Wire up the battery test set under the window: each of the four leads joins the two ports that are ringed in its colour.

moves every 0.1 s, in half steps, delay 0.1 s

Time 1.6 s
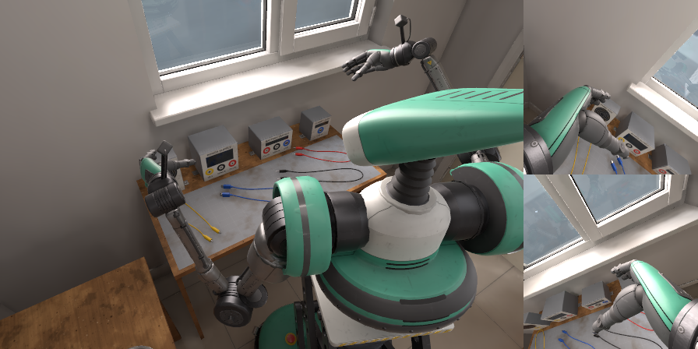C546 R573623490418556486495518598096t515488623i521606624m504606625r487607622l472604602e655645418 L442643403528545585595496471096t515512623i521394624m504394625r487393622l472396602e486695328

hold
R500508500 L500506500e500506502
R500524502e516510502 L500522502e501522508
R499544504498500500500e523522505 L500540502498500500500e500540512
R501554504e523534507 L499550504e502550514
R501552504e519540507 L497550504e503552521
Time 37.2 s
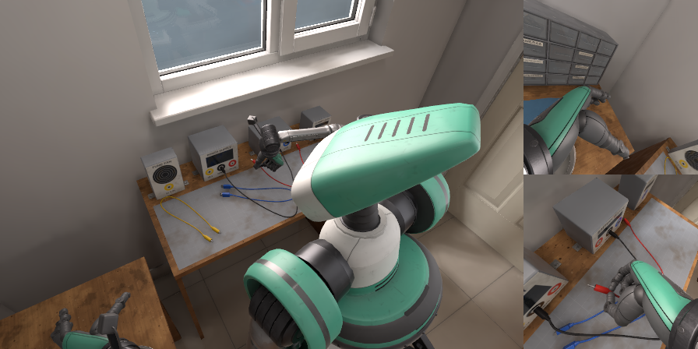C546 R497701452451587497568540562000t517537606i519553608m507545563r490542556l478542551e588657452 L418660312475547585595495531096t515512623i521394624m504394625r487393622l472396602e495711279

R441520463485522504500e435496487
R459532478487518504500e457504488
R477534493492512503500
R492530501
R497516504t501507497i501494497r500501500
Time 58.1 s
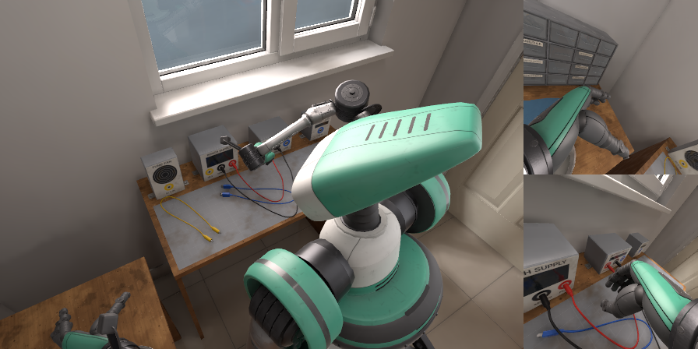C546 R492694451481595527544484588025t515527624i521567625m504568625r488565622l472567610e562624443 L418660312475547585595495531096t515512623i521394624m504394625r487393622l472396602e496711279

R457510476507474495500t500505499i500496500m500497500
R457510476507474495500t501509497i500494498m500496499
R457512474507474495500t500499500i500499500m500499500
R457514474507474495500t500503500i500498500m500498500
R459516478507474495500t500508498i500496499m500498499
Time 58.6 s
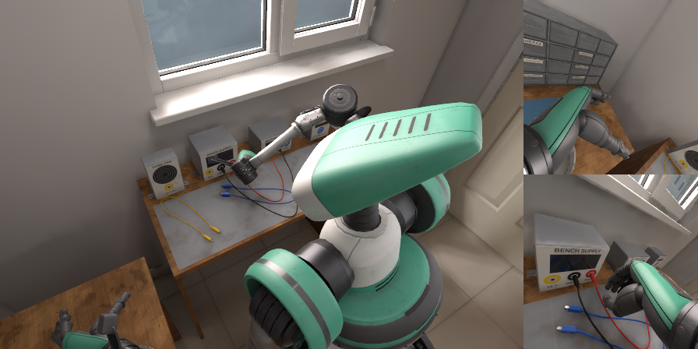C546 R481697445480594528522477595011t516536622i521561624m504563625r488563622l472565610e555624439 L418660312475547585595495531096t515512623i521394624m504394625r487393622l472396602e496711279

R462522483507474495500t500498501i500501500m501500500e481520493
R469528490507476495500t499493502i500503501m500501501e488536502
R476536497504484499500
R483536504
R491534505t500499500
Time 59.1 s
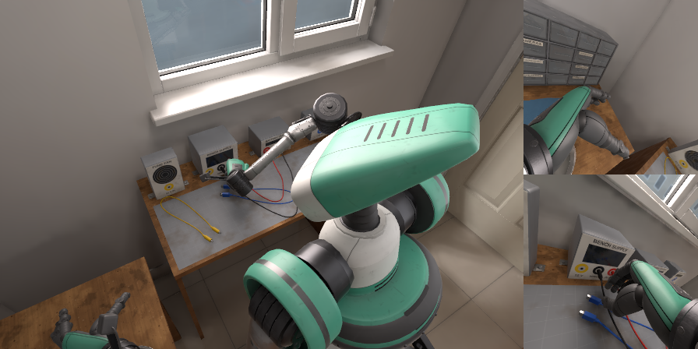C546 R471706442479593529500470596016t515531624i521562625m504563625r488563622l472565610e549632437 L418659312475547585595495531096t515512623i521394624m504394625r487393622l472396602e495711279

R495524505
R499514504
R500504500i500501500
hold
hold
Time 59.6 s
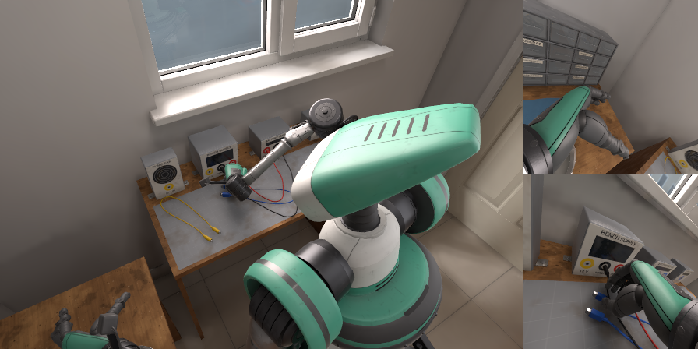C546 R470710442478593529501470596017t515531624i521563625m504563625r488563622l472565610e548634437 L419660312475547585595495531096t515512623i521394624m504394625r487393622l472396602e495711279

R499506504
R499514508e501520504
R497522508e503530506
R497524506e503530506
R499522504i500499500
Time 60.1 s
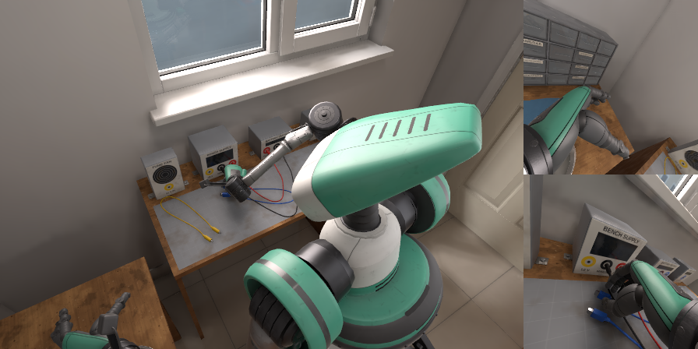C546 R469713444478593529501470595018t515531624i521563625m504563626r488563622l472565610e549639438 L419660312475547585595495531096t515512623i521394624m504394625r487393622l472396602e495711279

R500518502
R500514500
hold
Rm500498499
Ri500498500
hold
R502504500
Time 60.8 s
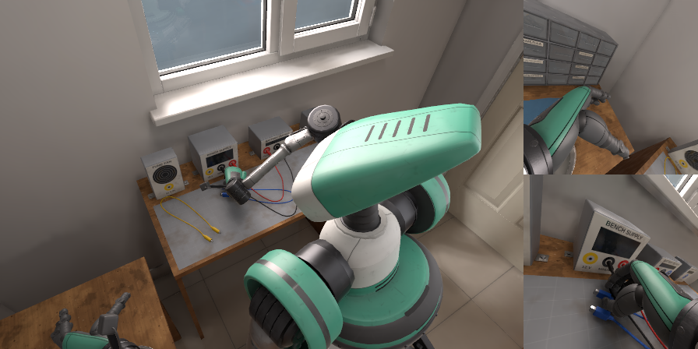C546 R469715444478593530501470595018t515531624i521564626m504564625r488563622l472565610e548640438 L419660312475547585595495531096t515512623i521394624m504394625r487393622l472396602e495711279

R502500500t500502500i500495499m500496499r500497500l500496500
R500500502t500504500i500493500m500495500r500495500l500494500
Rt500504500m500495500r500495500l500494500
Rt500504500i500494500m500495500r500495500l500494500
Rt500499500m500495500r500495500l500494500
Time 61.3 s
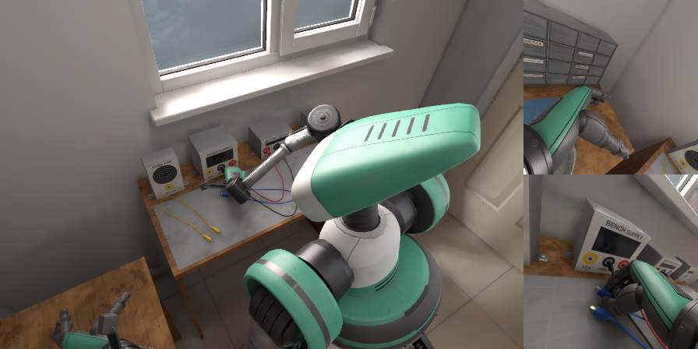C546 R469715444478593529501470595010t515534624i521557626m504560625r488559622l472560610e548640438 L418660312475547585595495531096t515512623i521394624m504394625r487393622l472396602e495711279

Ri500499499m500494500r500495500l501494500
Rm500494499r500495500l501494499
Rm500493499r500495500l500495499
Rt500503500i500499500m500497499l500499500
Rt501513496i499494498m501496497
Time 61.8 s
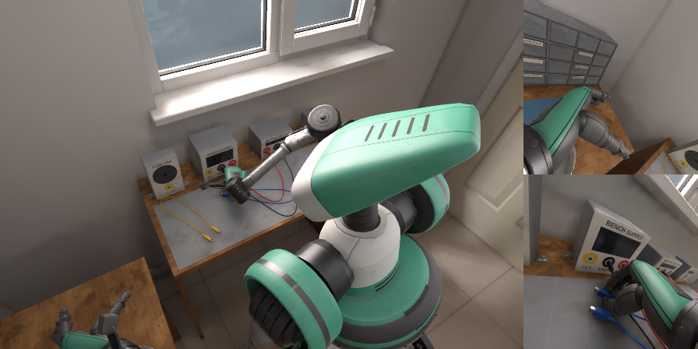C546 R469715444478593529501470595008t515532625i521555625m503555626r488551622l472550609e548640438 L418660312475547585595495531096t515512623i521394624m504394625r487393622l472396602e495711279

Rt502523492i499488496m501493496r500498500
Rt503529488i499484494m501490496l500499500
R502498498m501490496
R505490497i498484493r500498499
R509480493t503527488i497483493m501489495r500497499l500499500
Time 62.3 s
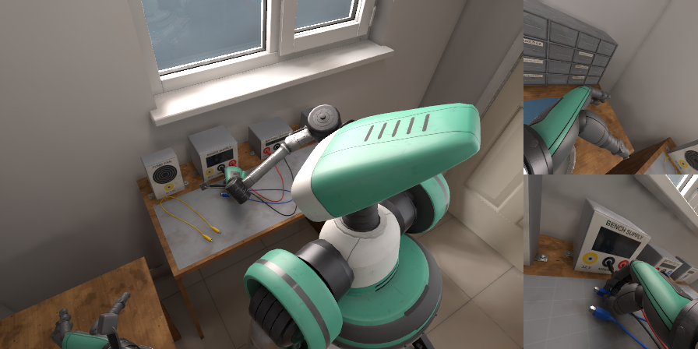C546 R469715444478593529501470595003t515537624i523555626m504555626r487550623l472550609e549640438 L418660312475547585595495531096t515512623i521394624m504394625r487393622l472396602e495711279

R515470494498502502500
R521464497493504505500m500489495
R526464500487506508500
R531466506480510511500
R538468515474512512500
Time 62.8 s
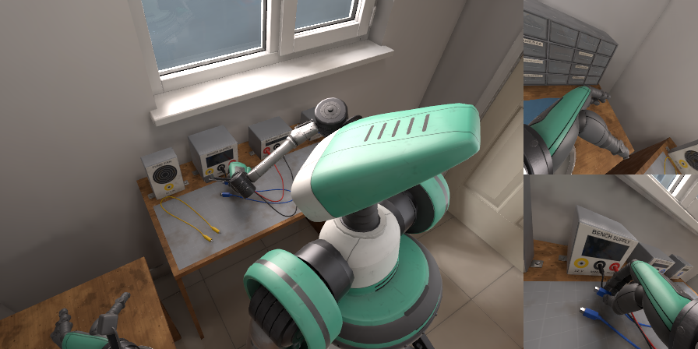C546 R474708443475594525504475597002t515537624i522555626m503554626r487548622l472549609e554635441 L418660312475547585595495531096t515512623i521394624m504394625r487393622l472396602e495711279

R541468522471514516500
R547472527469516516500
R548476529469516516500
R548478531469514516500
R548482531469514518500
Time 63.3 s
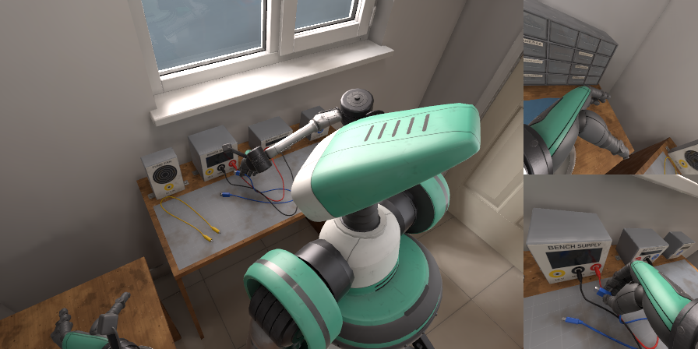C546 R485700448463593504519503598002t515537624i522555626m503554626r487548622l472549609e574633450 L418660312475547585595495531096t515512623i521394624m504394625r487393622l472396602e495711279

R550486531469516518500
R552490534469516516500
R552492534471514516500
R552496532471514516500
R552498532469514516500
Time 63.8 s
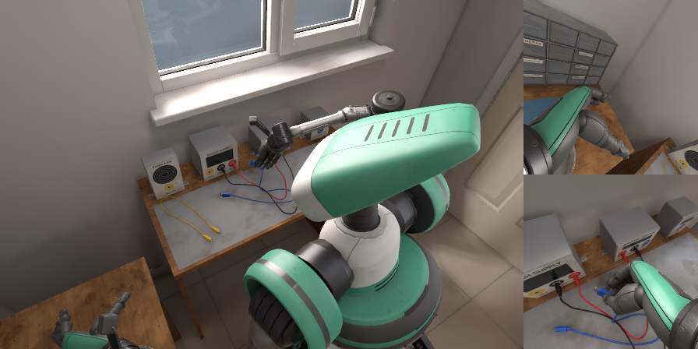C546 R498696455448584486529533590002t515537624i522555626m503554626r487548622l472549609e599637453 L418660312475547585595495531096t515512623i521394624m504394625r487393622l472396602e495711279

R552500532469516516500
R552500534469516516500
R552502534469514516500
R552504532469514518500
R552504532471516518500
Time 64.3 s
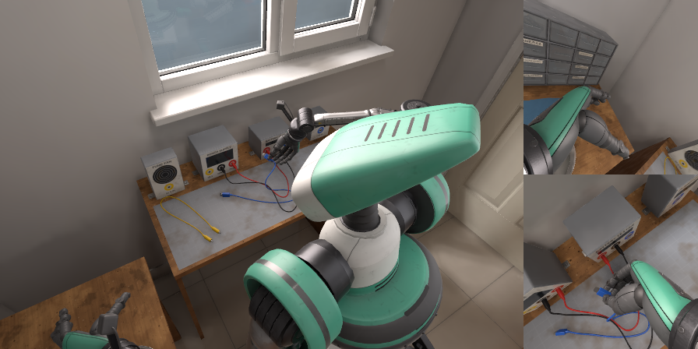C546 R513695464431567471533564570002t515537624i522555626m503554626r487548622l472549609e623643447 L418660312475547585595495531096t515512623i521394624m504394625r487393622l472396602e495711279

R552504532471516516500
R552502532469514516500
R552504532469514516500
R550506529469514516500
R550508529469514518500
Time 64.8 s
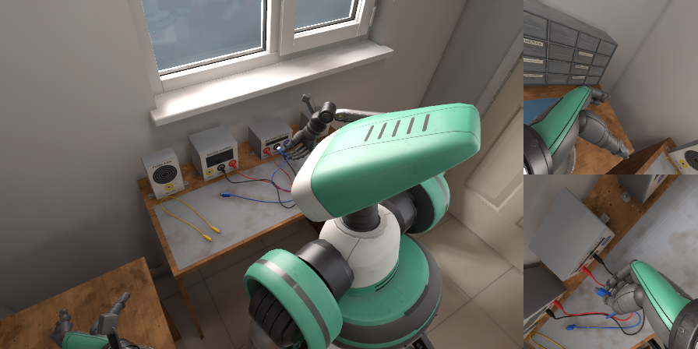C546 R525696472419548466529583547002t515537624i522555626m503554626r487548622l472549609e634645441 L418660312475547585595495531096t515512623i521394624m504394625r487393622l472396602e495711279

R550510529471516518500
R546516529471514516500
R539522526474514514500
R527528522476512513500
R516530514481510509500
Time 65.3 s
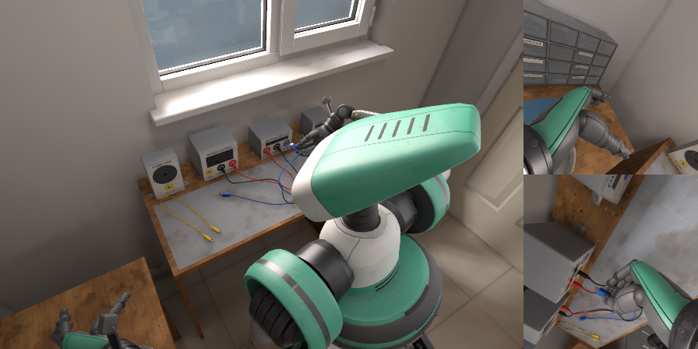C546 R537698480408525468519596519002t515537624i522555626m503554626r487548622l472549609e641647436 L419660312475547585595495531096t515512623i521394624m504394625r487393622l472396602e495711279

R505530511489506507500
R499526506495502503500
R500518502
hold
hold
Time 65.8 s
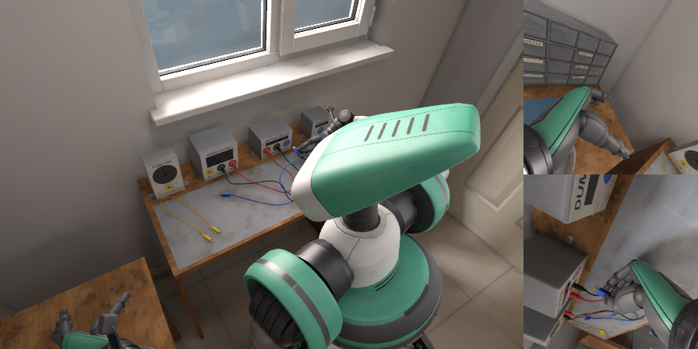C546 R539705482406517471515599509002t515537624i522555626m503554626r487548622l472549609e639648437 L418660312475547585595495531096t515512623i521394624m504394625r487393622l472396602e495711279

hold
hold
hold
R498496500
hold
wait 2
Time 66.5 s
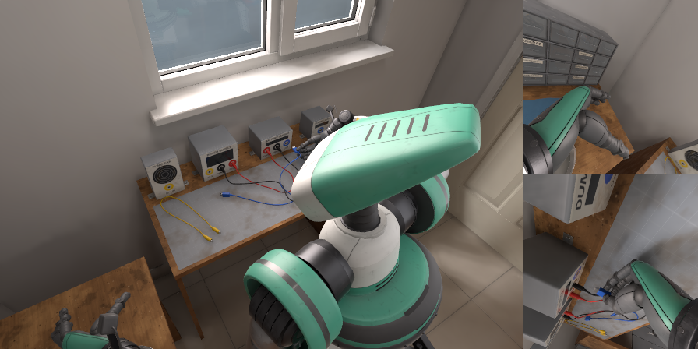C546 R538705482406517471515599509002t515537624i522555626m503554626r487548622l472549609e639648437 L419660312475547585595495531096t515512623i521394624m504394625r487393622l472396602e495711279

R497506510498498498500
R491512519499496496500
R484516526499494496500e464498525
R482514530499496496500
R484506530499498496500
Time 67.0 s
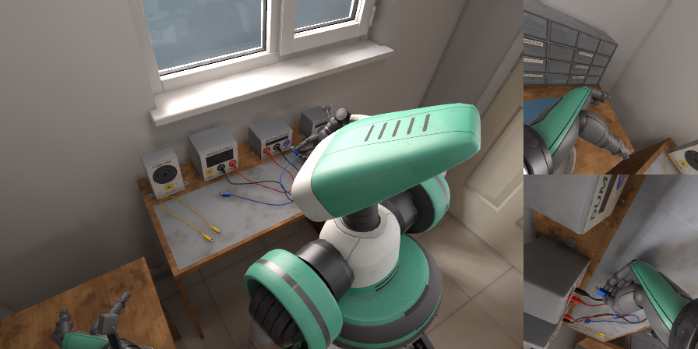C546 R536708487407519467517598508002t515537624i522555626m503554626r487548622l472549609e632648442 L418659312475547585595495531096t515512623i521394624m504394625r487393622l472396602e495711279

R486504524
R489500521
R492500513
R495500509
R495498507
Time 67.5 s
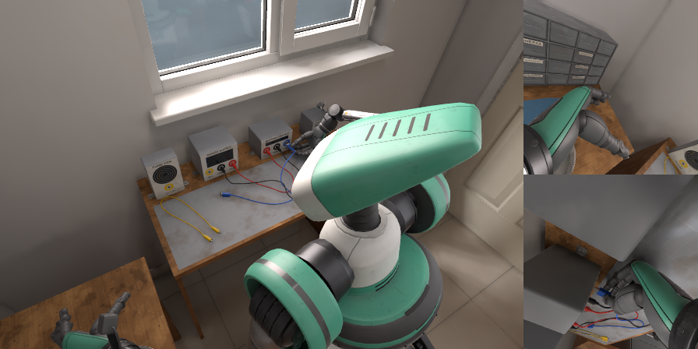C546 R533709492408520467518598508002t515537624i522555626m503554626r487548622l472549609e628648445 L418660312475547585595495531096t515512623i521394624m504394625r487393622l472396602e495711279

R497498508
R497500508
R495500507
R495500509
hold
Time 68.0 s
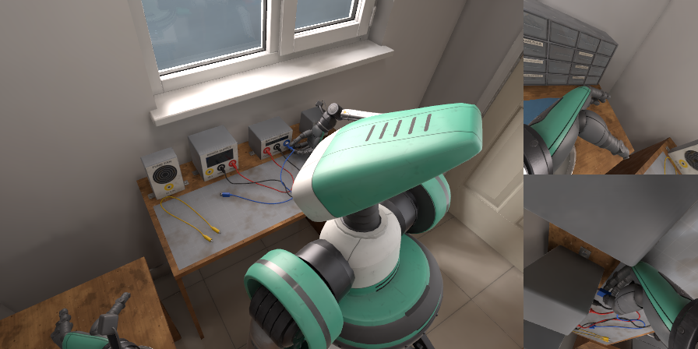C546 R532709493408520467519598508002t515537624i522555626m503554626r487548622l472549609e626649446 L419659312475547585595495531096t515512623i521394624m504394625r487393622l472396602e495711279

hold
hold
R495498509t506539479i497476488m502485492
R492498511t508544474i497473486m502484491
R492498513500502500500t508544473i497472486m503483491
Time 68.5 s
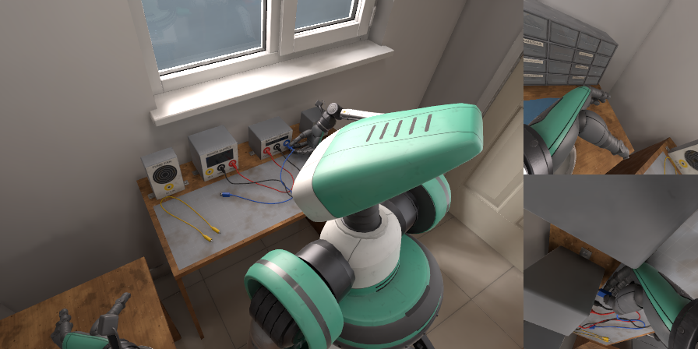C546 R532709494408520466519598508002t513537624i521555626m501554626r487548622l472549609e625649446 L419659312475547585595495531096t515512623i521394624m504394625r487393622l472396602e495711279

R492498515t508544473
R489494519i497472485
R487492518
hold
hold
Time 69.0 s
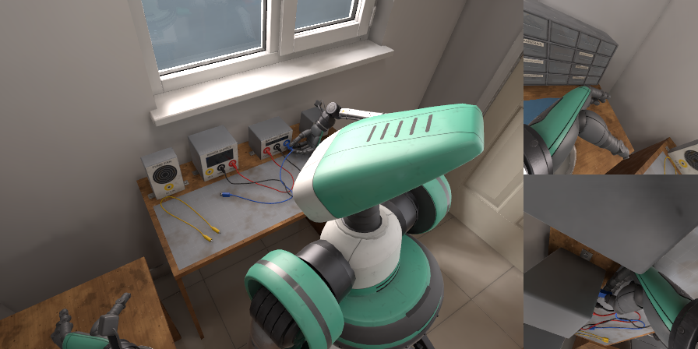C546 R532709495408521466520598507002t511539623i522554626m507556628r487550623l472549609e623649447 L419659311475546585595495531096t515512623i521394624m504394625r487393622l472396602e495711279

R490492515
hold
Rt512546469i497470483m499478488
R493490509t513548467i496468482
R494488503t513548466m500477487
R494490501t513548466i497467481
